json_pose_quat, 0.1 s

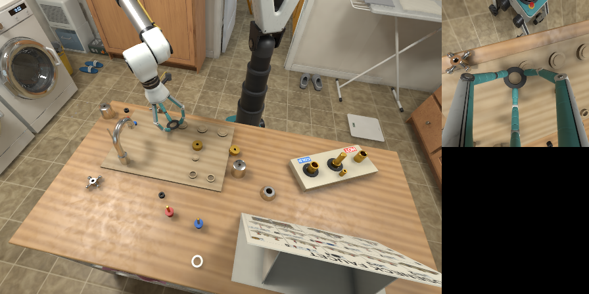R 242 -500 26, 5 21 -98, 96 26 10, 45, tips 0 -26 198, 26 14 199, -27 15 199. Base. Camera 864 -537 698, -54 23 -81, 32 95 5
{"arm": {"position": [0.242, -0.500, 0.026], "rotation": [0.045, -0.601, -0.792, -0.097], "gripper": 0.045, "thumb": [0.000, -0.026, 0.198], "index": [0.026, 0.014, 0.199], "middle": [-0.027, 0.015, 0.199]}, "base": [0.000, 0.000, 0.000]}

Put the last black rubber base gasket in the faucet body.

{"arm": {"position": [0.242, -0.500, 0.027], "rotation": [0.046, -0.600, -0.792, -0.097], "gripper": 0.028, "thumb": [0.000, -0.019, 0.196], "index": [0.013, 0.008, 0.195], "middle": [-0.013, 0.007, 0.195]}}
